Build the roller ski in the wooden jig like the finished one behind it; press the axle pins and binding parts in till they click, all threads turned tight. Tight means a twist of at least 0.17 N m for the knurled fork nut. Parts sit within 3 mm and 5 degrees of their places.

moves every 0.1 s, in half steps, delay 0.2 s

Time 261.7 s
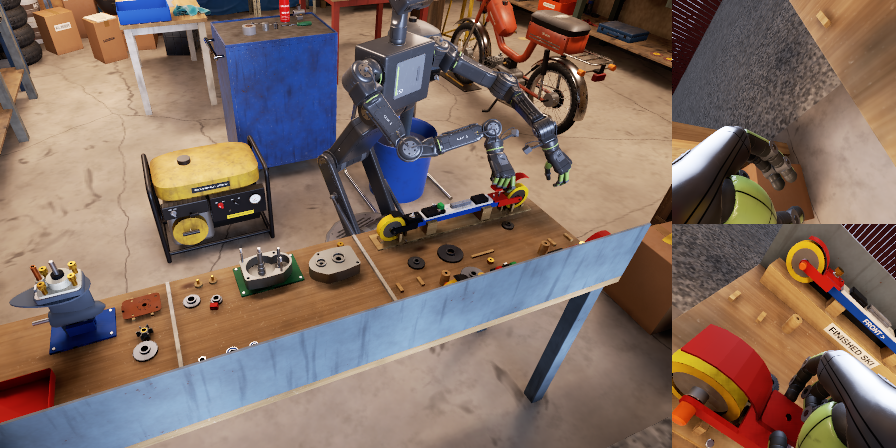C540 R658750602500600500537500407018t517523607i518568608m506545563r490543556l478541551e572720623 L723762634526593525445493583022t515472624i524435625m506434625r490460566l479461560e678700716

hold
hold
hold
hold
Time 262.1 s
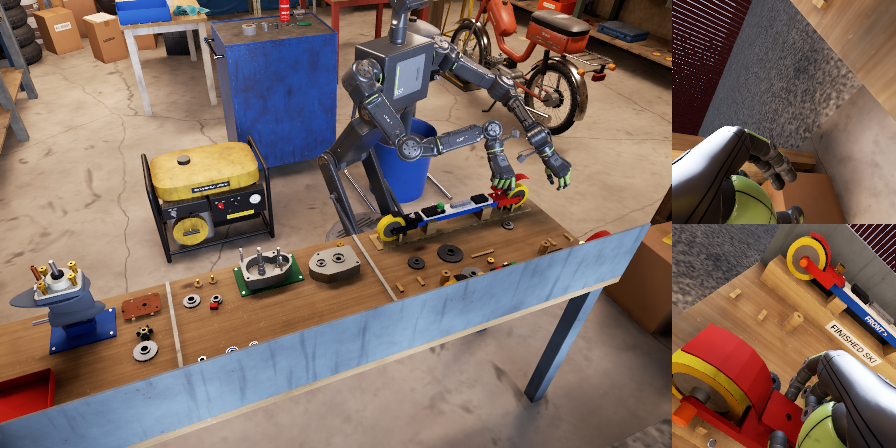C540 R658750602500600500537499407018t517523607i518568608m506545563r490543556l478541551e572720623 L726765635537591522449500586022t515472624i524435625m506434625r490460566l479461560e678702718

hold
L494496501
hold
hold
L497496500
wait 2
Lt500504501i500494502m500504498
Lt500516502i498481503m499516486
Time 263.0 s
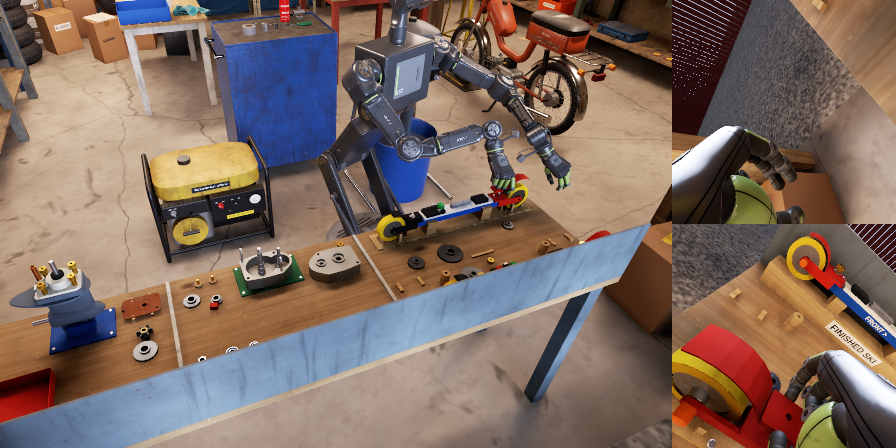C540 R658750602500600499537499407018t517523607i518568608m506545563r490543556l478541551e572720623 L726765635536591522448500586022t515472624i524435625m506434625r490460566l479461560e678702718

Lt500530501i495469501m499521469
Lt500535498i495467497m499518460
Rt501509496 Lt501527496i494478495m501508467
Li495490497m501501480
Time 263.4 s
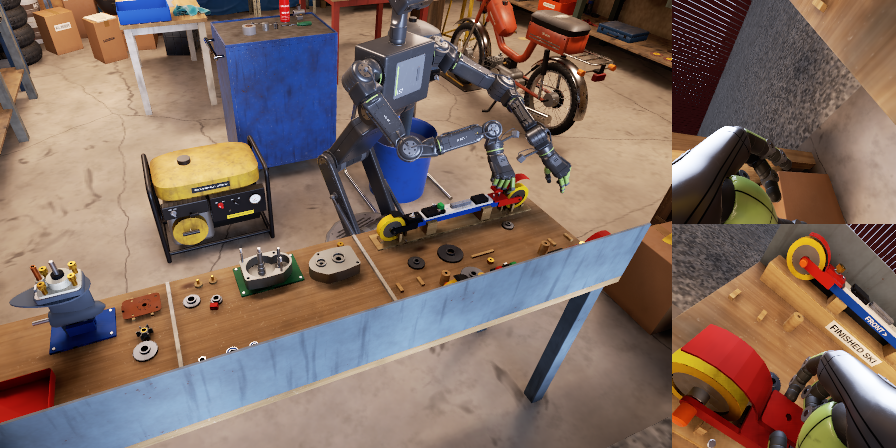C540 R658750602500600499537499407018t517523607i518568608m506545563r490543556l478541551e572720623 L726765635536591522448500586053t515498626i520405627m505456595r490460566l479461560e678702718

hold
Li499497499m500499496
R497496498
R498498496500498497500 Lm500500499
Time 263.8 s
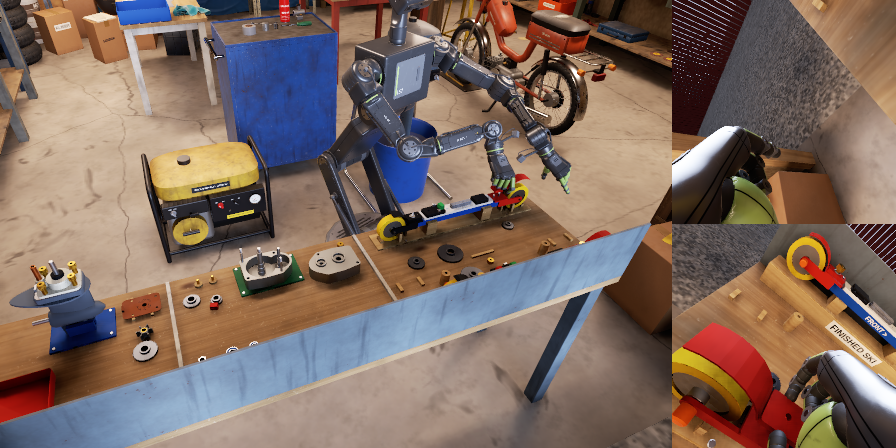C540 R658750602500600499537499407017t518524607i518568608m506545563r490543556l478541551e572720623 L726765635536591522448500586071t516512623i515395624m506457576r490460566l479461560e678702718

R499498494499494494500
R498500496501494496500
R497502498
R497506500
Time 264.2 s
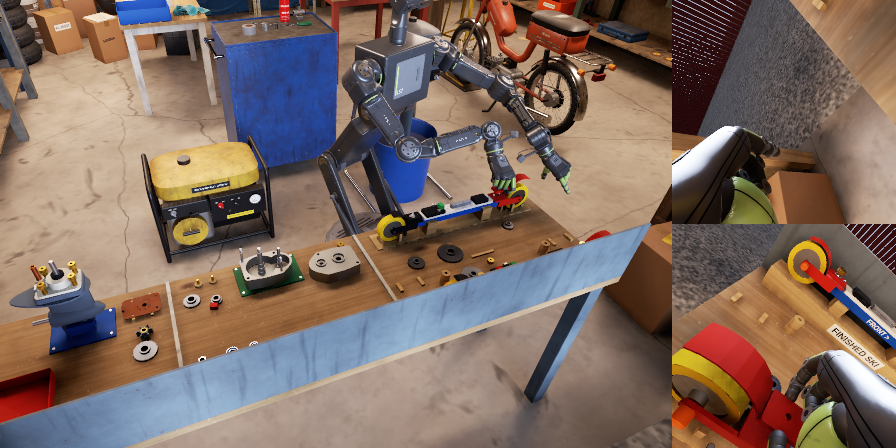C540 R658750601503600499540498408017t518524607i518568608m506545563r490543556l478541551e571721622 L726765635536591522448500586072t516513623i515394624m506457575r490460566l479461560e678702718

R497508500
R496508502
R496508502
R497510500
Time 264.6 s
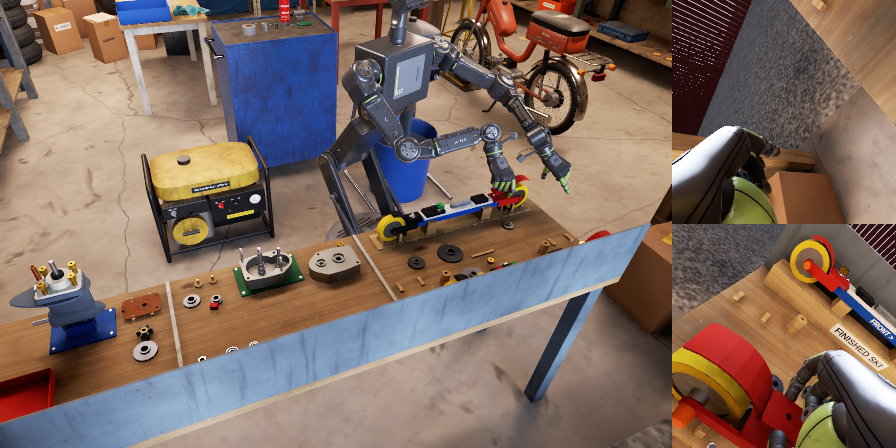C540 R658752601503600500540499409017t518524607i518568608m506545563r490543556l478541551e571721622 L726765635536591522448500586072t516513623i516394624m506457575r490460566l479461560e678702718

R498508499
R497506500
R497506500
R497508500
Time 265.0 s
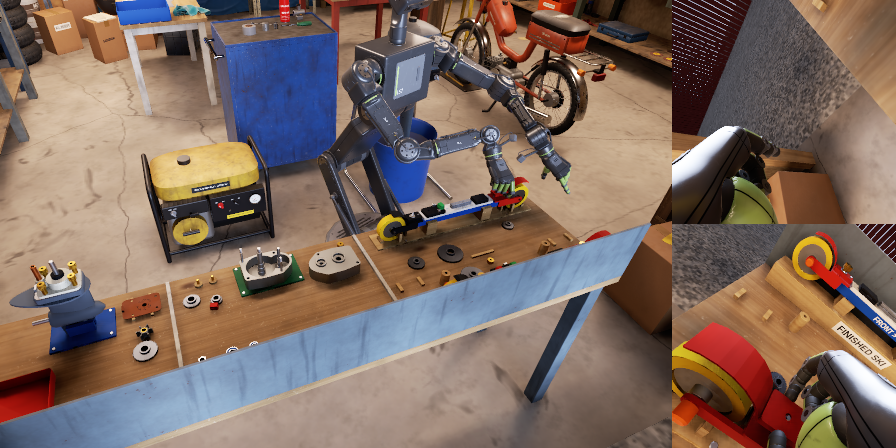C540 R658754601503600500540499409017t518524607i518568608m506545563r490543556l478541551e570722623 L726765635536591522448500586072t516513623i516394624m506457575r490460566l479461560e678702718

R497508500
R497508500
R497506500
R497506500
